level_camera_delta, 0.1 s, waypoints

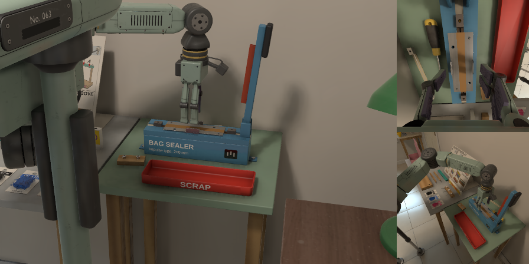R 1 521 1270, 0 100 0, -24 0 -97, 72. Base. Camera 642, 1 41 91, 100 -3 0

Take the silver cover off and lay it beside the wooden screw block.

R503500501501496500500 B500500500
